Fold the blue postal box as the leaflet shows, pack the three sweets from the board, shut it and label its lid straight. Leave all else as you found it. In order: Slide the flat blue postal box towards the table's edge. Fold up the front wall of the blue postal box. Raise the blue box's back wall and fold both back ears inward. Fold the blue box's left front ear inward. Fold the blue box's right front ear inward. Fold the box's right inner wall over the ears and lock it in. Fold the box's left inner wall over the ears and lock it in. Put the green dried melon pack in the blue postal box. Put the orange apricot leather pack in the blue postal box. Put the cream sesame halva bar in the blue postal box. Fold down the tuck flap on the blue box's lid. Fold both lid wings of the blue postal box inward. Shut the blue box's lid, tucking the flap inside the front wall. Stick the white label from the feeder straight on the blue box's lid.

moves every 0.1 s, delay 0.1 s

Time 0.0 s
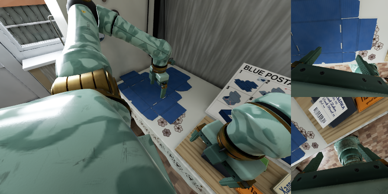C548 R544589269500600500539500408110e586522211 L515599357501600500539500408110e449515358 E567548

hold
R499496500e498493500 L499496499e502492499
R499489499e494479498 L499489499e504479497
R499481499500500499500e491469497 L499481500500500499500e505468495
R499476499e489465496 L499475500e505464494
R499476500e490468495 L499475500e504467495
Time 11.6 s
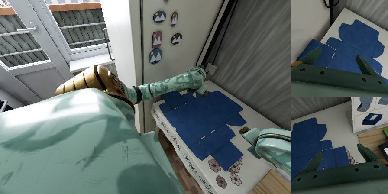C548 R610609284556579526542500409110e592557199 L575609364544579543571500429110e484594341 E567548

B493516511
B496509506
hold
hold
hold
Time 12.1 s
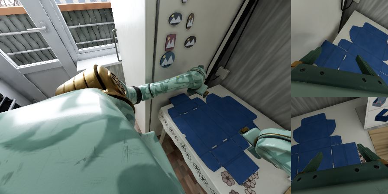C548 R610609284556579526542500409110e592557199 L575609364544579543571500429110e484594340 E567548

hold
hold
hold
hold
E496500
E478500
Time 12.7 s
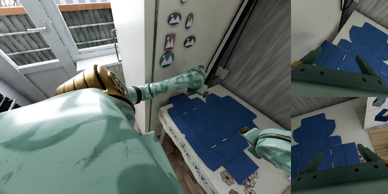C548 R610609284556579526542500409110e592557199 L575609364544579543571500429110e483594341 E567548

E450501
E418501
E389502
E367502
E354502
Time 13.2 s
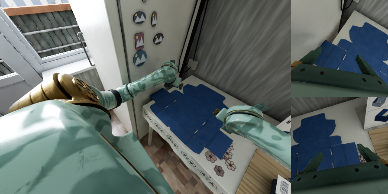C548 R590609315546579542567500426110e598557229 L532609381529579554588500453110e452594331 E550548

E352502
E361502
E380501
E409501
E444501
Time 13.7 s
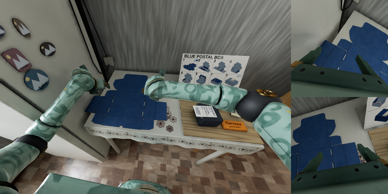C549 R506608356504579562600500494110e572557299 L418609363483579559596500528110e396593271 E506549

hold
hold
hold
hold
hold
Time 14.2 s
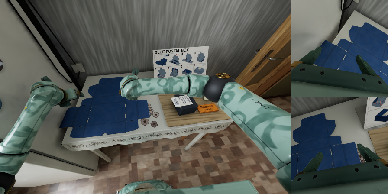C549 R482608355492579561599500513110e558557312 L394609345472579555589500546110e390593251 E494549

hold
R505511511500500500473 L493511509500500500473
R509524522500500500460 L486523518500500500460
R511529526500500500463 L484528522500500500463
R511528525500500500460 L484528522500500500460
R511527525500500500472 L484527521501501500472
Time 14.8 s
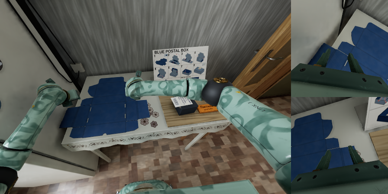C549 R486618364492579561599500513041e558561311 L389618353472579554589500546041e391593253 E494549

R510527525500500501470 L484527520501501501470
R510528525 L485528520
R510529522e490508497 L486529519
R506533514 L491533512
R503535506 L496535504
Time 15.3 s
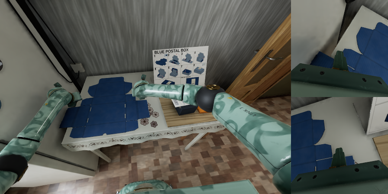C549 R491634377492579561599500513000e555566309 L380634364471579555589500546000e394592260 E494549

R500528501 L500528500
R500518500 L500518500
R500509499 L500512500
hold
L501512500498500499500
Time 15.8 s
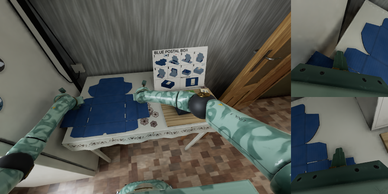C549 R491645379491578562599500513000e549572307 L379643365471577556589500546000e397593263 E494549

hold
R500505499 L500512499
R500504493 L499510496
R500502487 L498507492
R500502487 L497504488
R501502489 L498502484
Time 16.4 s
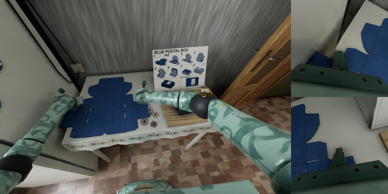C549 R491644376492578562599500513000e552572306 L379642364472577556589499546000e396593260 E494549

R508502481 L506501476
R517502471e529500501 L515501469
R522502467 L521501466
R522502467 L521501467e494507471
R522502467 L521502467e495505473
